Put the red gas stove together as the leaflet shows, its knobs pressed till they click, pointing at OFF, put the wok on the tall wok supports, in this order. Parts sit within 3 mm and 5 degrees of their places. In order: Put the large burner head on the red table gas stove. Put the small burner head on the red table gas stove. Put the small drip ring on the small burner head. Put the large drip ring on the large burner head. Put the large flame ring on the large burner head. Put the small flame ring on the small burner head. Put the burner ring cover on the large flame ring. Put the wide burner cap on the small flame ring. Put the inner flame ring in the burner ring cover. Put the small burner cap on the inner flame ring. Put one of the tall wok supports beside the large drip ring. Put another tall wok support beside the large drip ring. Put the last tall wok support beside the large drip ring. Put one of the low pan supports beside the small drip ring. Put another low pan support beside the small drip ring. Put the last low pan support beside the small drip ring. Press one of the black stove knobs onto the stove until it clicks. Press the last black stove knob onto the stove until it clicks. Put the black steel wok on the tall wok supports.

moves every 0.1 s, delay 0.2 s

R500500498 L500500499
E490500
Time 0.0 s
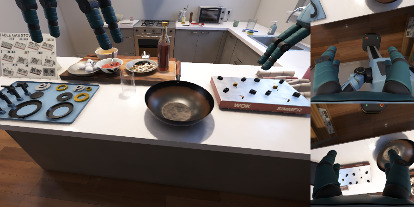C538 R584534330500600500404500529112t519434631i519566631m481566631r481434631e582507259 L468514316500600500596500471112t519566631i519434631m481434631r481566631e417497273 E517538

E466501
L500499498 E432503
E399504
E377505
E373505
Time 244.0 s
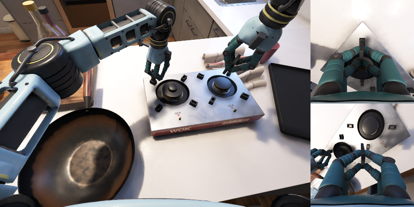C555 R560571337488598515582519446001t519493630i519510630m481509630r481493630e616534273 L503602358497600499560502580001t519507631i519490631m481490630r481507630e448551306 E500555

Lt500492497i500514494m500514494r500487494
Lt500501500i500499500m500499500r500501500
L499499498t500503500i500497500m500497500r500503500
L499499499t500505500i500495500m500495500r500505500
L499497499t500510500i500492500m500491500r500508500
L499488499i500494500m500493500r500508500
L498478498500501500500t500505500i500497500m500497500r500505500
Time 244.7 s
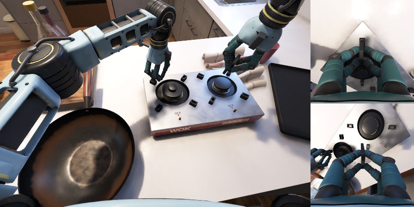C555 R560571337488598515582519446001t519493630i519510630m481509630r481493630e616534273 L503602358497600499560502580008t519511631i519487631m481487631r481511631e448551306 E500555

L498470498500508500500t500501500
L497468497500518500500
L496471495500530500500
L494476494500540500500
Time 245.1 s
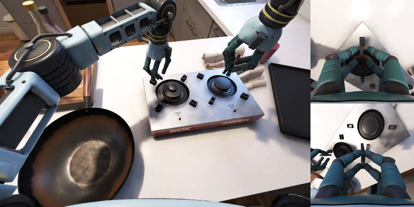C555 R560571337488598515582519446001t519493630i519510630m481509630r481493630e616534273 L503596358497600499563502578021t519519631i519481631m481481631r481518631e448547306 E500555

L492480492500546500500
L490483490499550499500
L489485488499551499500
L487487487499552499500
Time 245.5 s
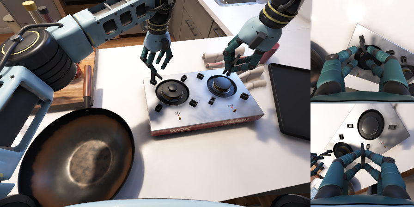C555 R560571337488598515582519446001t519493630i519510630m481509630r481493630e616534273 L502589357497600501586502551021t519518631i519481631m481482631r481518631e446545306 E500555

L486489486500552500500
R498499499 L485490485500552500500
R493502504499500499500 L485492485501552499500
R486506510498500498500 L485493484501552499500
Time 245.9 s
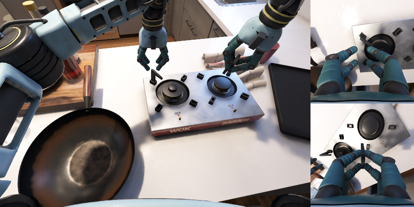C555 R560571337488598515582519446001t519493630i519510630m481509630r481493630e616534273 L499584353499600501600501496021t519518631i519481631m481482631r481518631e439543306 E500555

R477512518496500496500 L484494485501552498500
R469517524494500495500 L484495484500552499500
R462522530492501493500 L482496483500552499500
R458527533491501492500 L480496480501552500500
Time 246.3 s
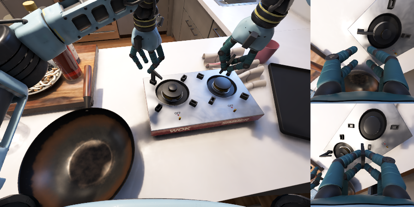C555 R557573340489599513583516446001t519493630i519510630m481509630r481493630e613533277 L494582349501600503582501442021t519518631i519482631m481482631r481518631e431543306 E500555

R457531534493502493500 L477496478501552500500
R458533532495502495500 L476496476501552500500
R464534528497503497500 L476497475501552500500
R471534522 L477498476501551501500
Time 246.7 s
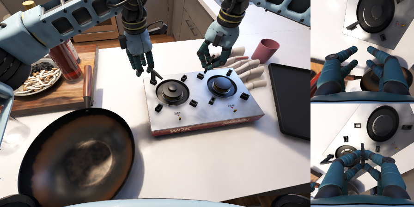C555 R544582352498600502583503444001t519493630i519510630m481509630r481493630e594533294 L488581342503600504530502405021t519518631i519482631m481482631r481518631e420544302 E500555

R480531515500502499500 L479499477501548502500
R488525509 L481501479500544502500e480495490
R494516504 L484504482499536503500
Rr500541462 L487506486498527504500
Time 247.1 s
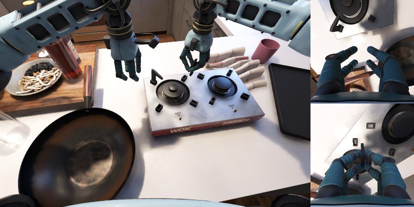C555 R535593359500600499581499442001t519493630i519510630m481509630r481493630e584538300 L481580335504600504476504403021t519518631i519482631m481482631r481518631e412545299 E500555

L492505491498516503500
L496503495
hold
hold
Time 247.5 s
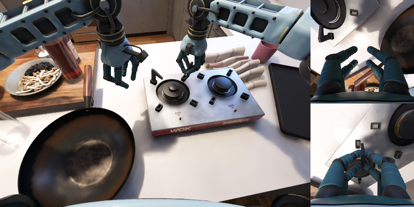C555 R534596360500600499581500441001t519493630i519510630m481509630r481493630e583539301 L477582331502600502450502414021t519518631i519482631m481482631r481518631e409544298 E500555

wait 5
R501499499 L501500499
hold
hold
R501499498
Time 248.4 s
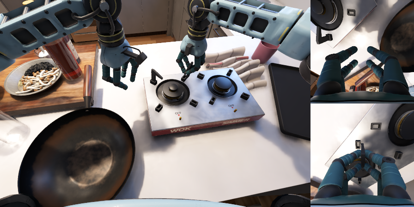C555 R534596360500600500581500441001t519493630i519510630m481509630r481493630e583539301 L477582331501600501448501415021t519518631i519482631m481482631r481518631e409544298 E500555

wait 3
R499500499
R497500501
R495501502
R494500502500500499500
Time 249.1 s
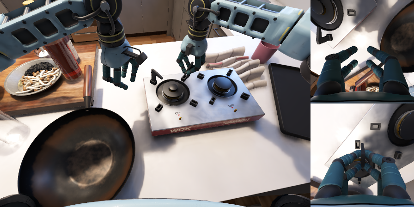C555 R534596360500600500581500441001t519493630i519510630m481509630r481493630e583539301 L477582331501600501448501415021t519518631i519482631m481482631r481518631e409544298 E500555

R493501502
R493501502501500498500
R494501502
R496502501
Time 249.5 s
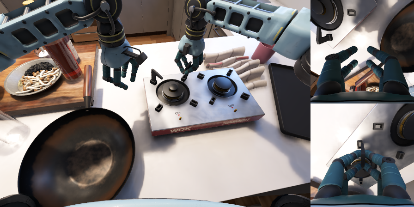C555 R532596361501600500581499441001t519493630i519510630m481509630r481493630e580539302 L477582331501600501448501415021t519518631i519482631m481482631r481518631e409544298 E500555

R498504500
R499505499
R500506499
R500506499
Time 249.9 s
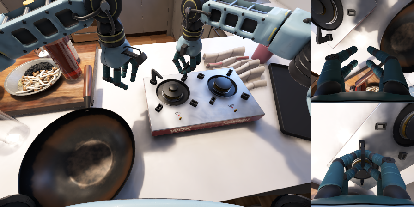C555 R531597362502600500581499441001t519493630i519510630m481509630r481493630e579539302 L477582331501600501448501415021t519518631i519482631m481482631r481518631e409544298 E500555

R500506499
R500506499
R500505498
R500504498
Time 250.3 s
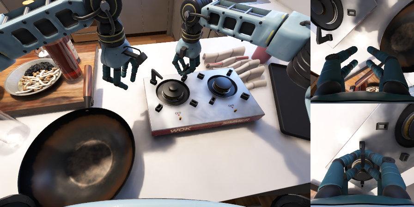C555 R531600362502600500581499441001t519493630i519510630m481509630r481493630e579540302 L477582331501600501448501415021t519518631i519482631m481482631r481518631e409544298 E500555

R500503498
hold
hold
hold
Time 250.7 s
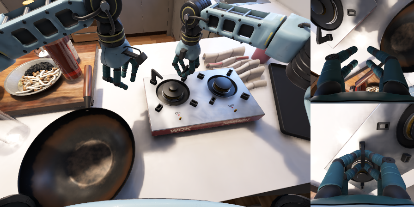C555 R531601362502600500581499441001t519493630i519510630m481509630r481493630e579541303 L477582331501600501448501415021t519518631i519482631m481482631r481518631e409544298 E500555

R500500498t500523487i500460467m500459463r500539466
Rt500511495i500479489m500478487r500521488
Rt500499500i500501500m500501500r500499500
Rt500497500i500503500m500503500r500498500
R500498499t500496500i500504500m500504500r500496500
R500497499t500491500i500508500m500508500r500492500
R500488499r500491500
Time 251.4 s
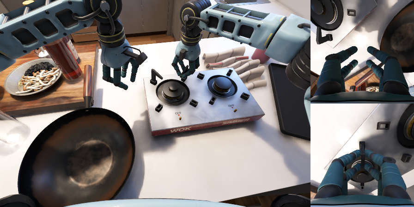C555 R531602362502600500581499441007t519490631i519513631m481512631r481490631e579541303 L477582331501600501448501415021t519518631i519482631m481482631r481518631e409544298 E500555

R501478498500501500500i500503500m500504500r500494500e497487499
R502468497500507500500e498484498
R504463495500516500500
R508464491500528500500
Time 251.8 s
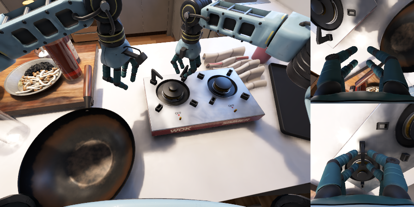C555 R531598362502600500581499441021t519482631i519519631m481519631r481482631e579538302 L477582331501600501448501415021t519518631i519482631m481482631r481518631e409544298 E500555

R514467487500538501500
R521473482500546501500
R526478478501550502500
R529484475501552503500
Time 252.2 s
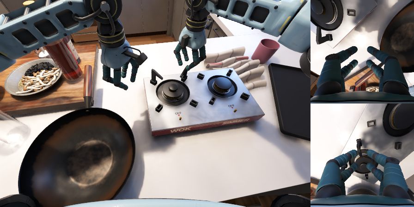C555 R533588360502600500564499423020t519482631i519518631m481519631r481482631e581534301 L477582331501600501448501415021t519518631i519482631m481482631r481518631e409544298 E500555

R532488473501552503500
R537491468501551504500e543493471
R542493463500550504500
R543495462500548503500
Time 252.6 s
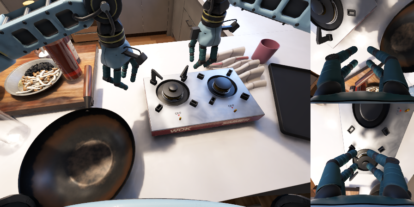C555 R541582353499600502514502401020t519482631i519518631m481519631r481482631e592531295 L477582331501600501448501415021t519518631i519482631m481482631r481518631e409544298 E500555

R541498464499544502500
R533503471497535500500
R524507478496525499500
R514507487
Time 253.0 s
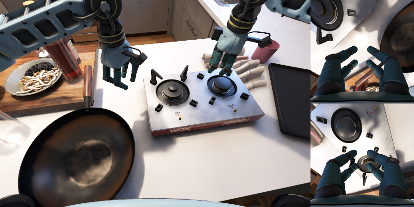C555 R554580343497600505462503408020t519482631i519518631m481519631r481482631e607530283 L477582331501600501448501415021t519518631i519482631m481482631r481518631e409544298 E500555

hold
R502501497499502499500
hold
L500499498
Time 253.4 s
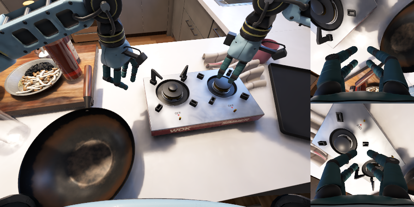C555 R560582337498600502443501418020t519482631i519518631m481519631r481482631e612532278 L477582331501600501448501415021t519518631i519482631m481482631r481518631e409544298 E500555

hold
B500501501
B500505502
R499500498 B500510505
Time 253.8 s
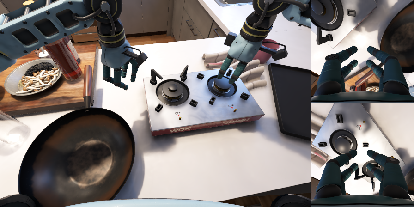C555 R561582337499600502443501418020t519482631i519518631m481519631r481482631e612532278 L477582331501600501448501415021t519518631i519482631m481482631r481518631e409544298 E500555

B500516508
B500522511
B500528513
B500533515
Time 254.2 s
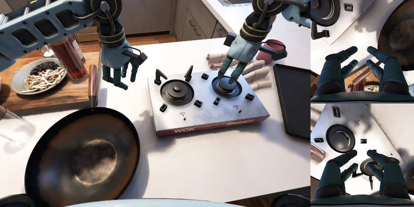C555 R560582337498600502443500418020t519482631i519518631m481519631r481482631e612532278 L476582331501600501448501415021t519518631i519482631m481482631r481518631e409544298 E500555

B500537518
R499499499 B499542520
B499547523
B499552525
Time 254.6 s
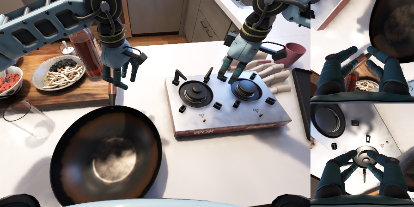C555 R560582337499600502443500418020t519482631i519518631m481519631r481482631e611532278 L477582331501600501448501415021t519518631i519482631m481482631r481518631e408544298 E500555

B499556527
B499559528
B499562530
B498566532
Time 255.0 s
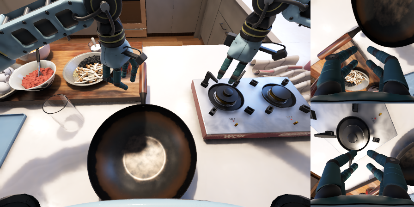C555 R560582337499600502443501418020t519482631i519518631m481519631r481482631e615532277 L477582331501600501448501415021t519518631i519482631m481482631r481518631e412544299 E500555

B498569533
B498571534
B498572535
B498573536
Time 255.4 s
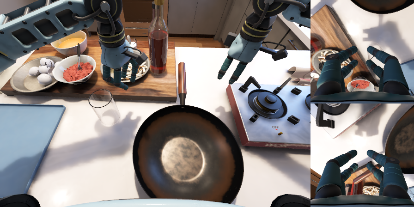C555 R560582337499600502443500418020t519482631i519518631m481519631r481482631e616532277 L477582331501600501448501415021t519518631i519482631m481482631r481518631e413544299 E500555

B498575536
B498576536
B498576536
B498575536
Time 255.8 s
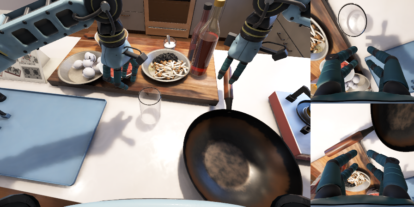C555 R561582337499600502443500418020t519482631i519518631m481519631r481482631e616532276 L477582331501600501448501415021t519518631i519482631m481482631r481518631e414544299 E500555

B498574536
B498573535
B498572535
B499570534
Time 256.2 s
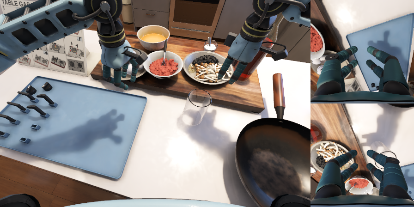C555 R561582337499600502443501418020t519482631i519518631m481519631r481482631e617532276 L477582331501600501448501415021t519518631i519482631m481482631r481518631e414544299 E500555

B499567532
B499564531
B498561530
B498558528
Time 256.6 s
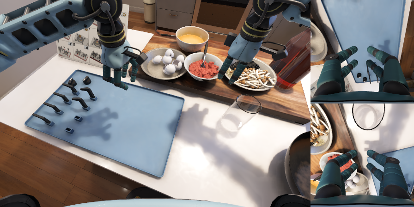C555 R561582337499600502443501418020t519482631i519518631m481519631r481482631e616532277 L477582331501600501448501415021t519518631i519482631m481482631r481518631e414544299 E500555

B499554526
B500550524
B500545522
B499540519
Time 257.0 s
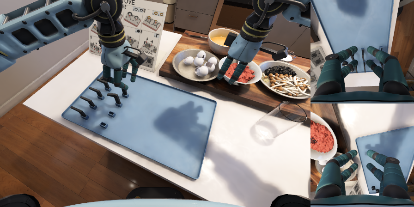C555 R561582337499600502443501418020t519482631i519518631m481519631r481482631e615532277 L477582331501600501448501415021t519518631i519482631m481482631r481518631e413544299 E500555

B499536517
B500531514
B500525512
B500519510
